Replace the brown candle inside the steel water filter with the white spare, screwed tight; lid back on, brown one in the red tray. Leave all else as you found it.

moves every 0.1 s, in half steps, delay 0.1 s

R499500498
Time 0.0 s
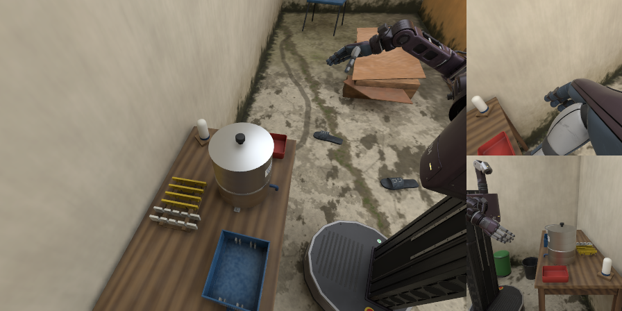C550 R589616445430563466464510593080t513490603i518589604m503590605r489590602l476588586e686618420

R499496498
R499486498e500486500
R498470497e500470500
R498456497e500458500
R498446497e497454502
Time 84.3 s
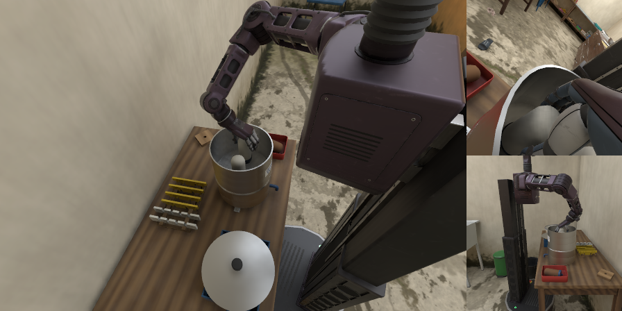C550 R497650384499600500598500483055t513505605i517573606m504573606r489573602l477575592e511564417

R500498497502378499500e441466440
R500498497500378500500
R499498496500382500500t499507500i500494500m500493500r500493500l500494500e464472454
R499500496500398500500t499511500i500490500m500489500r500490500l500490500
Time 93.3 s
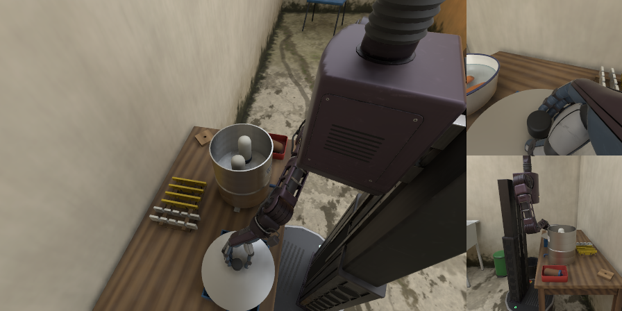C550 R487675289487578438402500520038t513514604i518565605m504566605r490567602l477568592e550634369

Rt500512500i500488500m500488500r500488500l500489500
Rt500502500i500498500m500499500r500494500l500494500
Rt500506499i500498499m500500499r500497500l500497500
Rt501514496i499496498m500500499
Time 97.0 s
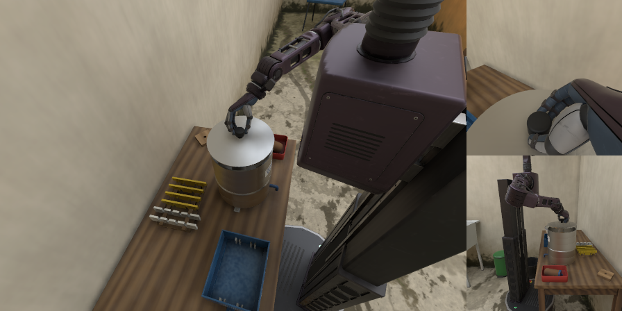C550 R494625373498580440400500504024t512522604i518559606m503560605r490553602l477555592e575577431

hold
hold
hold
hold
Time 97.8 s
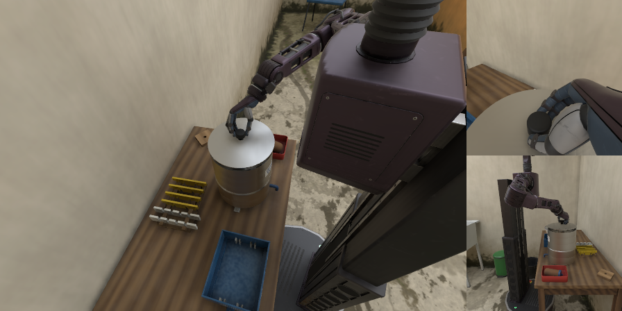C550 R494626373497580440400500505024t513522604i518559606m503559605r490553602l477555592e576577431

R497498497
hold
R499500498
R500508500
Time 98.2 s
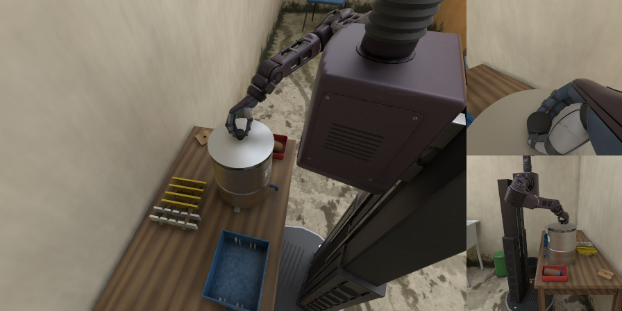C550 R494626373497580440400500505024t513522604i518559606m503559605r490553602l477555592e575578431

R500518500
R499520498497500500500
R500518497
R500514497500500500500
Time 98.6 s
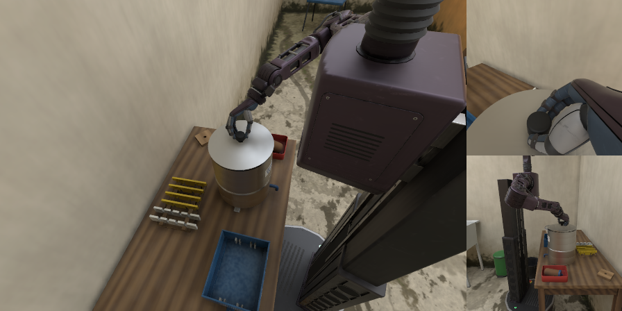C550 R494629373497579439400500504024t513522604i518559606m503559605r490553602l477555592e575579431

R500514497t501514496i499490497m501495498
Rt500505499i500497499m500498499
Rt500499500i500501500m500501500r500501500l500501500
Rt500497500i500503500m500503500r500504500l500504500
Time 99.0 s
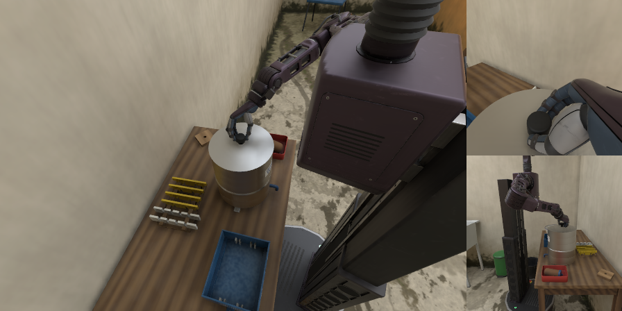C550 R494631373497579439400500504026t513521604i518560605m503560605r490553602l477555592e575580430

Rt500495500i500505500m500505500r500506500l500506500
Rt500492500i500506500m500507500r500512500l500511500
Rt500494500i499503500m500503500r500511500
Rt500497500
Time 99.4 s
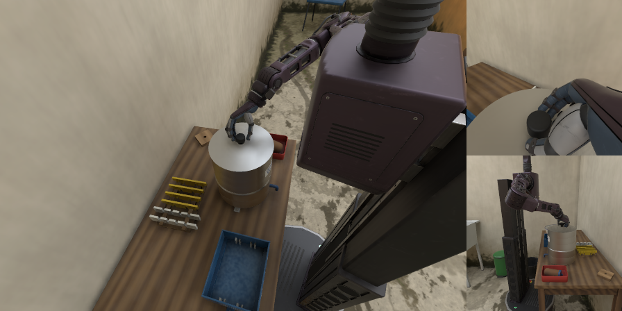C550 R494631373497579439400500504038t513515604i518565605m503566605r490561602l477564592e575580430

hold
Rr499500500
Rr500499500
Rr500499500
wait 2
R499482498t500488500i500512500m500512500r500512500l500511499
R500462500t500486500i500514500m500514500r500514500l500513498
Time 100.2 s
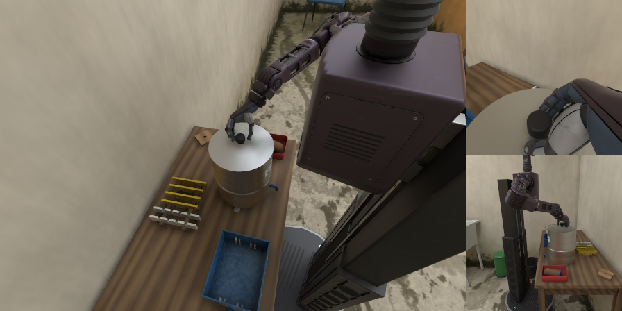C550 R494631373497579439400500504039t513513604i517565605m503566605r490566602l477567592e575580430

R500444506497500500500m500512500
R500438516l500504498
R500434534
R500432547
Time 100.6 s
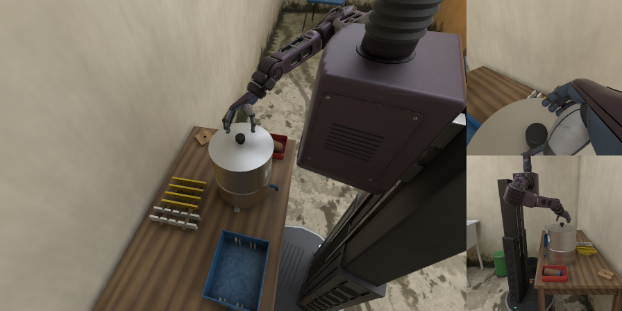C550 R494622375497579438400500505066t512500604i517579605m503579605r490579602l477580590e577575431

R501434554497500500500l500499500
R501436551l500499501
R502446543
R500458531
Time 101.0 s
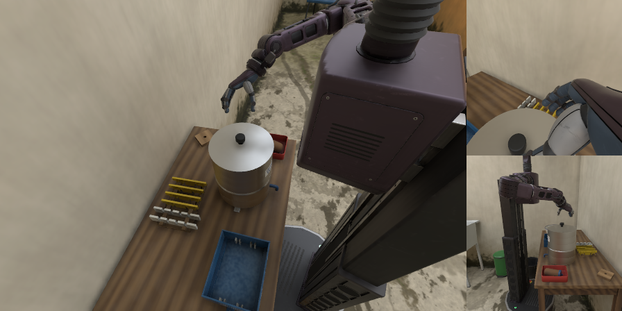C550 R495609385497578437400500505067t512499604i517579605m503580605r490580602l477580590e582567431

R500478516l500501500
hold
hold
hold
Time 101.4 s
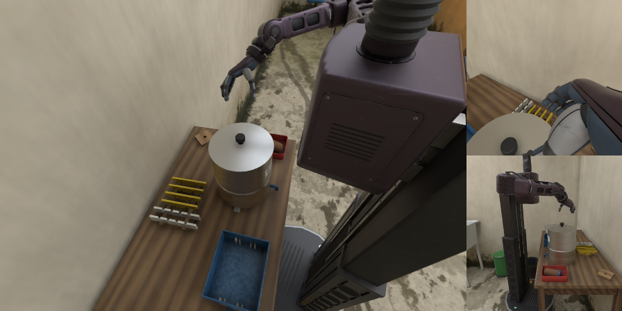C550 R495604390497578437400500504067t512499604i517579605m503580605r490580602l477580590e584565431

hold
hold
hold
R497502497
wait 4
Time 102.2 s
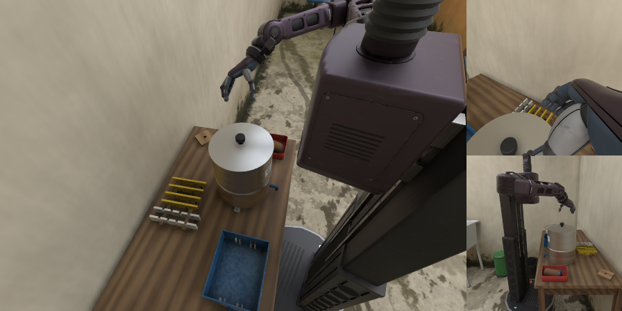C550 R495604390497578437400500504067t512499604i517579605m503580605r490580602l477580590e584565431

hold
hold
hold
hold
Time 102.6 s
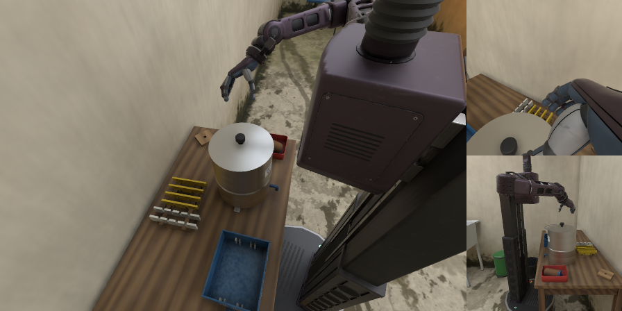C550 R495604390497578437400500504067t512499604i517579605m503580605r490580602l477580590e584565431

hold
hold
hold
hold
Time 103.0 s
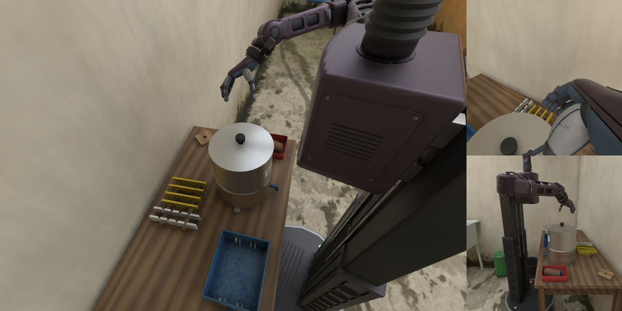C550 R495604390497578437400500504067t512499604i517579605m503580605r490580602l477580590e584565431

done
